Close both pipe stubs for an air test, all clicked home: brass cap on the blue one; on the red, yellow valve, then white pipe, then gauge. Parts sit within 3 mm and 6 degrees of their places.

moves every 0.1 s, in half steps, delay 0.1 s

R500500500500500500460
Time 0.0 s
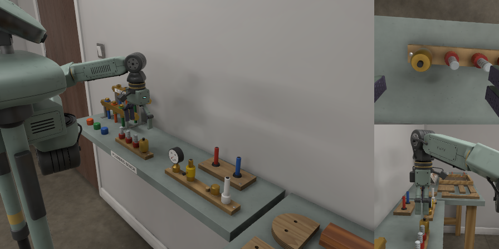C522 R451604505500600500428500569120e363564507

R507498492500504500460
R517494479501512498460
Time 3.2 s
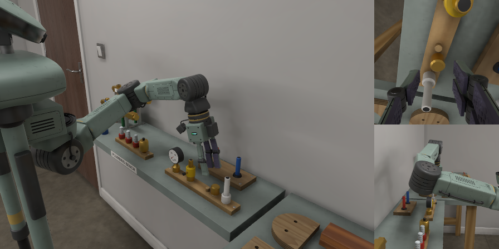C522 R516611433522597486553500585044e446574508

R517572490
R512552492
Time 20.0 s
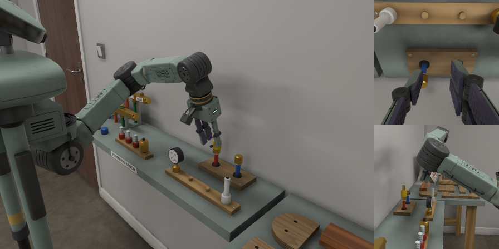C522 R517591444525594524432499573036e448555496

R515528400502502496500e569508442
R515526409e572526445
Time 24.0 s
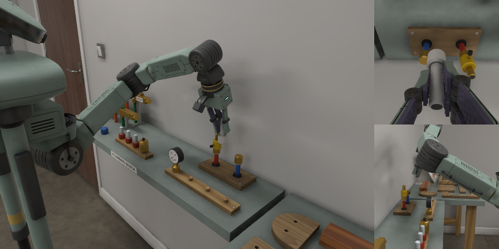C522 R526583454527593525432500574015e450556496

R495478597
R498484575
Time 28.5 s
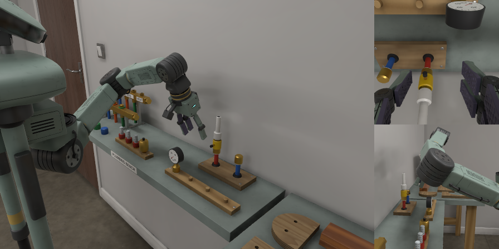C522 R502594462530591527433500574069e428564512

R418526480e436478504
R440518484502500501500e452480500
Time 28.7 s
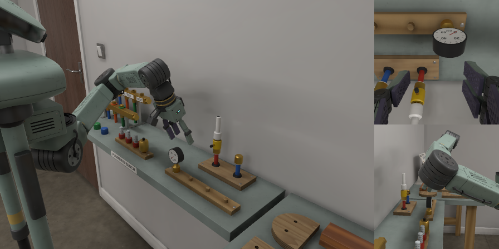C522 R491597459531591528433500574070e421564514

R471510492e480494501
R490504498
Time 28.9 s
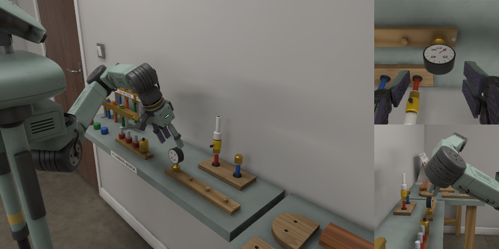C522 R484599458532590529433500574070e416561514

hold
hold
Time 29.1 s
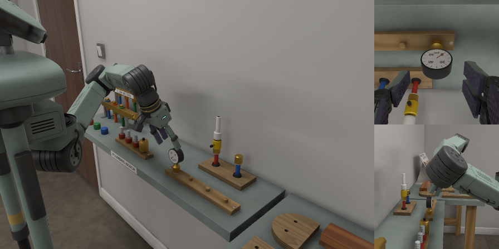C522 R483600457532590529433500574070e415561514

R509520506
R514542512
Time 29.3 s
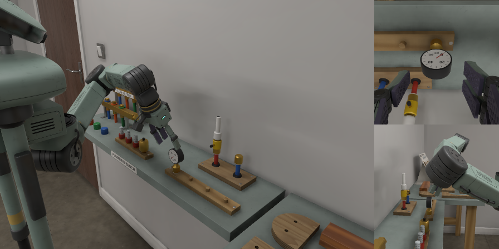C522 R483600457531591529433500574070e415561514

R522564520
R525570523
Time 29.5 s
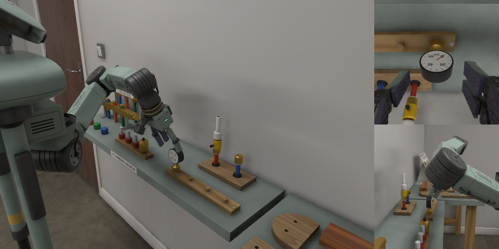C522 R485604459531591529433499574070e415563515

R520560519
R514544514
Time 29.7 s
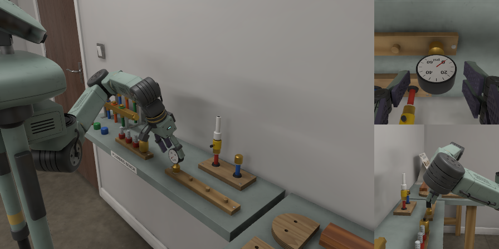C522 R486609460531591529433499574070e416567516

R508522507
hold
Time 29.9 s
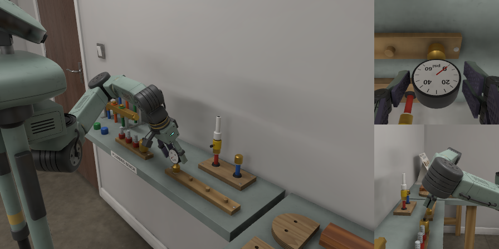C522 R489616463531591529433500574070e416569517

hold
hold
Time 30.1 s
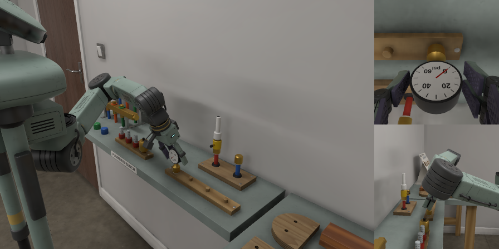C522 R489617463531591529433500574070e416570517

R498500499500500500460
R498500499500500500460
R500500500500500500460
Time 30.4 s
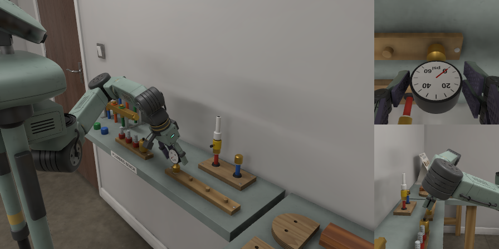C522 R489617463531591529433500574070e416570517

R500500500500500500460
R500500500500500500460
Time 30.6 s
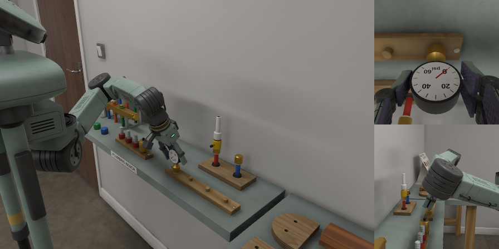C522 R489617463531591529433500574059e416570517

R500500500500500500490
R500500500500500500490
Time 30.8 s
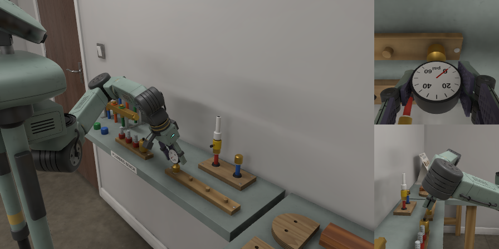C522 R489617463531591529433500574055e416570517

R500500500500500500490
hold
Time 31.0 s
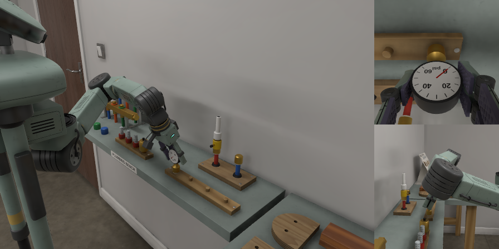C522 R489617463531591529433500574054e416570517

hold
R500490500
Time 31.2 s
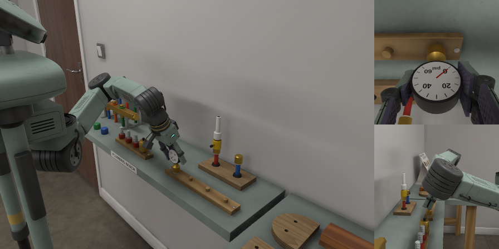C522 R489617463531591529433500574054e416570517

R500472500
R502446501
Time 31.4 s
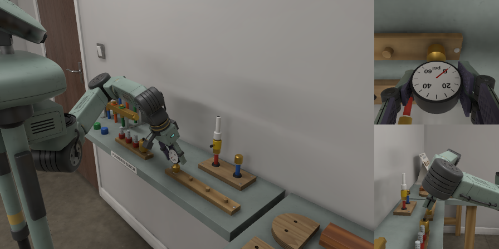C522 R489616463531591529433500574054e416570517

R504420500
R512404503
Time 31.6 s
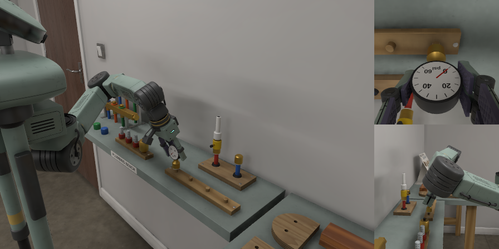C522 R489611463531591529433500574054e415567516

R519398506
R529400509
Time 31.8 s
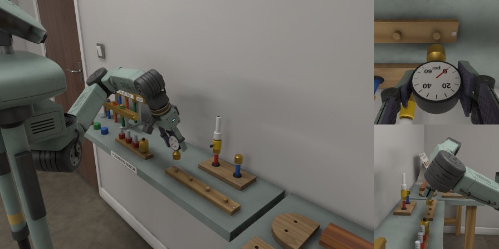C522 R490604463531591529433500574054e415563515

R539408511
R550410514
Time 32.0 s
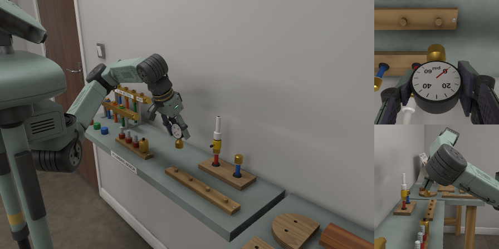C522 R493591464531591528433500574054e417559513

R560418518
R569426521
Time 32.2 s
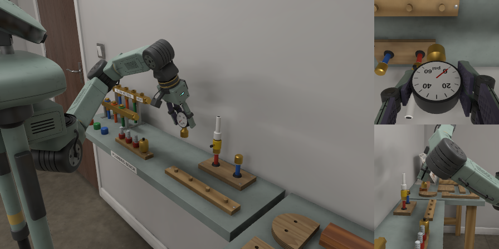C522 R498581465531591528433500574054e420555510

R578434525
R583444525
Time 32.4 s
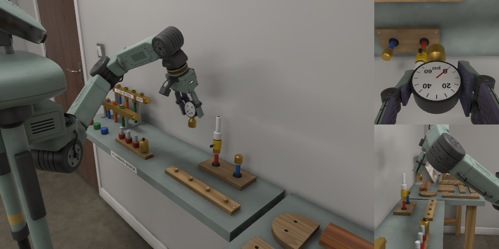C522 R505573468530591528433500574054e424551506

R585454526
R576462524
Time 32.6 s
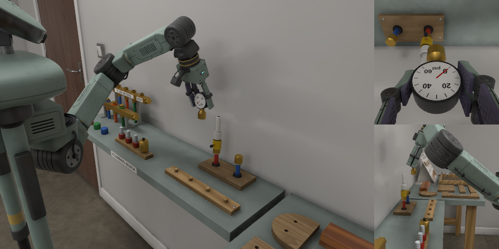C522 R513567470530591528433499574054e429549503

R556476516
R535486510
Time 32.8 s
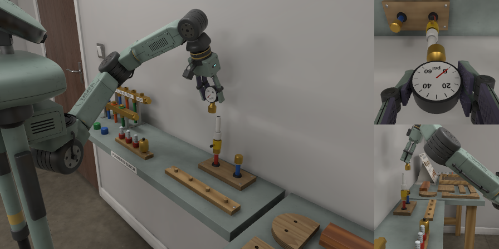C522 R522563473530591528433499574054e434547499

R514494503
hold
